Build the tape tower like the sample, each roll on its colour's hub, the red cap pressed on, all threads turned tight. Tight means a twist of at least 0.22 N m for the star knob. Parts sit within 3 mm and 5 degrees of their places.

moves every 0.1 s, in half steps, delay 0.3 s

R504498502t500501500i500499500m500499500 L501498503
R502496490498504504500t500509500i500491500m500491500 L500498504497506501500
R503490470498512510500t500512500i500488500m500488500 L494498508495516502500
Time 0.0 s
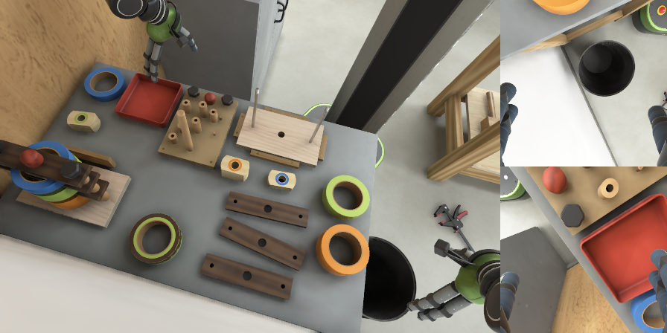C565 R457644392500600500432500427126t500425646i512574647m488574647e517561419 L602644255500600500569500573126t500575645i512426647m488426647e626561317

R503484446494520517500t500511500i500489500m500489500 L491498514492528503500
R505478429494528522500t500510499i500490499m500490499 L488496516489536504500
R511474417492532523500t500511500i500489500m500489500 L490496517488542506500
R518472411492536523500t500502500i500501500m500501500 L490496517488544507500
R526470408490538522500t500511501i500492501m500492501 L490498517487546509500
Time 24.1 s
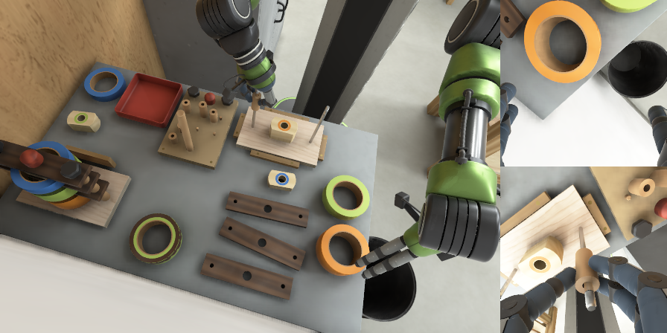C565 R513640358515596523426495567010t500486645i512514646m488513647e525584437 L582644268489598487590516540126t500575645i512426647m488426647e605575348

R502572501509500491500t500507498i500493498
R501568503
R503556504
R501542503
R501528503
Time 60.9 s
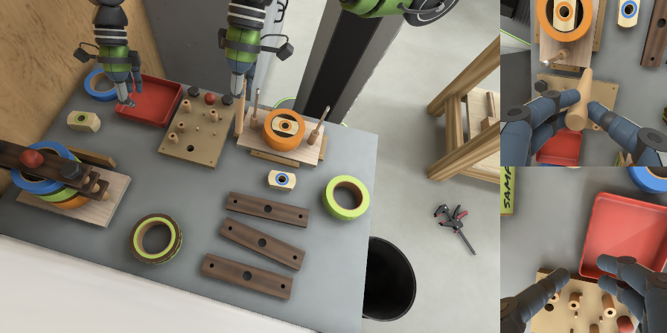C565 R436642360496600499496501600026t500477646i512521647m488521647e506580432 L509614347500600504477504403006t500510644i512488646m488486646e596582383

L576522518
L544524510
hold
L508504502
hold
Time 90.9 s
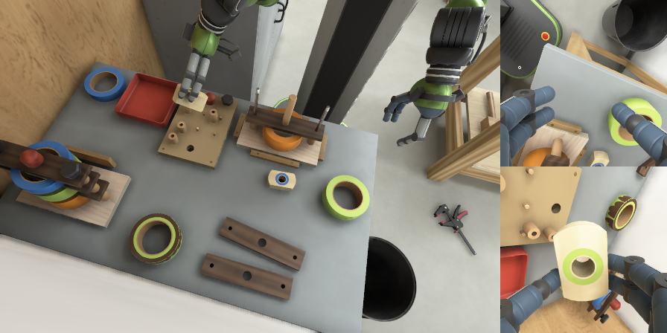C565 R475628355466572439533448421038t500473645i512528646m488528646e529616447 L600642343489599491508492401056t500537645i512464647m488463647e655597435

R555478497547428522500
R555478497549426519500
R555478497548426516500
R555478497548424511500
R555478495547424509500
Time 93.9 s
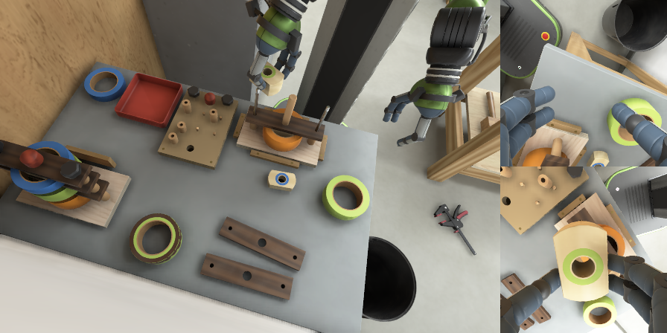C565 R519613353502600501573498569038t500473645i512528646m488528646e531613430 L600642343489599491508492401056t500537645i512464647m488463647e655597435

R591504499500424500500
R573528499500438500500
R550542502501458498500
R525538503501476498500
hold
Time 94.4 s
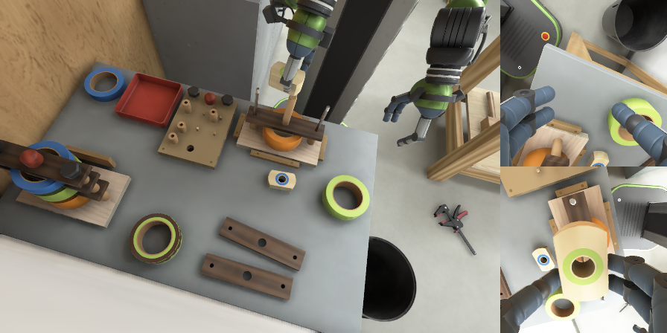C565 R533613352500600502536498593038t500473645i512528646m488528646e533614432 L600642343489599491508492401056t500537645i512464647m488463647e655597435

hold
hold
hold
hold
hold
R499500502
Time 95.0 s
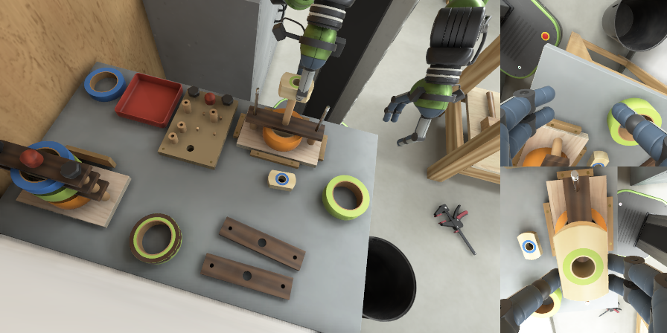C565 R537618353500600503526497596038t500473645i512528646m488528646e533614436 L600642343489599491508492401056t500537645i512464647m488463647e655597435

R500504500
R500508500
R502512501502500501500
R501512503
R501512503
R501512503
R501512503
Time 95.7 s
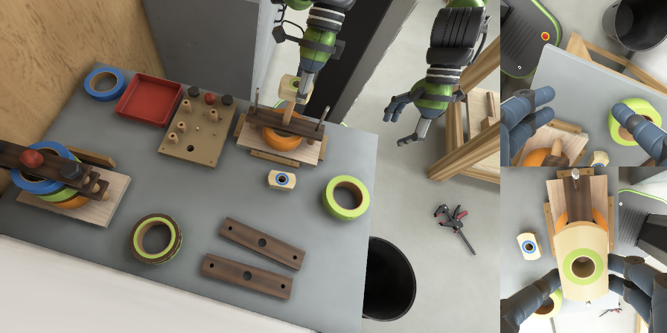C565 R537620352500600503526497596038t500473645i512528646m488528646e533614437 L600642343489599491508492401056t500537645i512464647m488463647e655597435

R499512502
R500512500499498502500
R500508500
hold
R499500502500500500500
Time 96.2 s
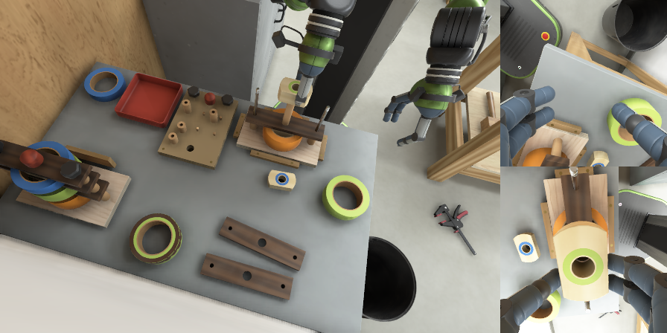C565 R537623352500600504526497596038t500473645i512528646m488528646e533615438 L600642343489599491508492401056t500537645i512464647m488463647e655597435

R499500502
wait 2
R501522503
R501546503
R499572502
R499584502
R499586502
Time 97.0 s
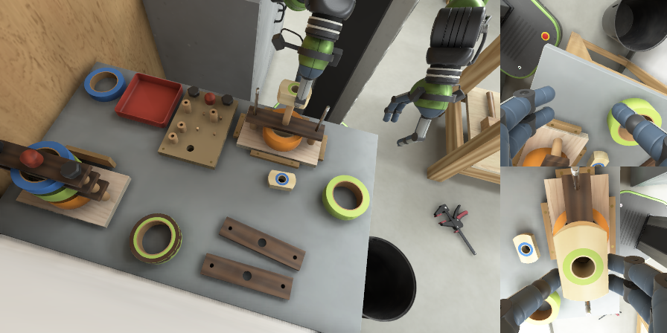C565 R537625352499600504526497597038t500473645i512528646m488528646e533615440 L600642343489599491508492401056t500537645i512464647m488463647e655597435

R499580502
R499564502
R499548502
R502532501
R502522501
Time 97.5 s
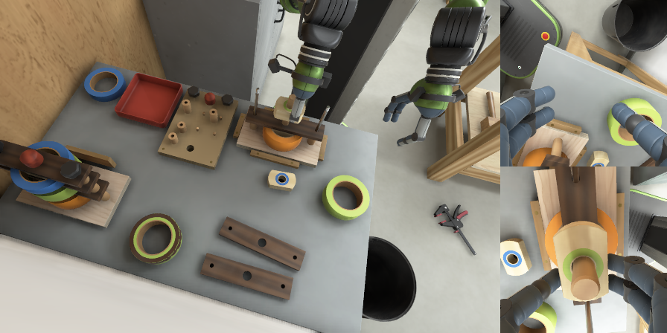C565 R537642352499600504526496597038t500473645i512528646m488528646e532616448 L600642343489599491508492401056t500537645i512464647m488463647e655597435

hold
R499504502
hold
hold
Rt500510498i500490498m500490498
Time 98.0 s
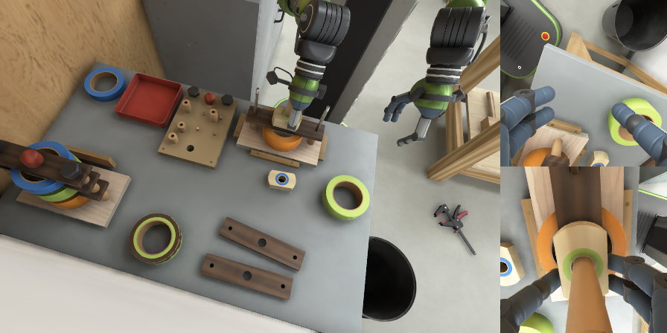C565 R537648352499600504526497597038t500473645i512528646m488528646e532616449 L600642343489599491508492401056t500537645i512464647m488463647e655597435

Rt500501500i500499500m500499500
Rt500499500i500502500m500502500
Rt500498500i500503500m500503500
Rt500497500i500504500m500504500
Rt500492500i500508500m500508500
Rt500488500i500510500m500510500
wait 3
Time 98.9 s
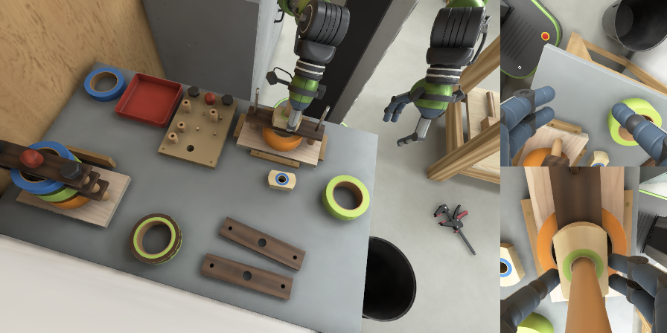C565 R537648352499600504526497597050t500466645i512534647m488534647e532616450 L600642343489599491508492401056t500537645i512464647m488463647e655597435

hold
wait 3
R500470500t500509500i500492500m500492500
R500438500t500512500i500488500m500488500
R500402500t500512500i500488500m500488500
R498384504t500512500i500488500m500488500
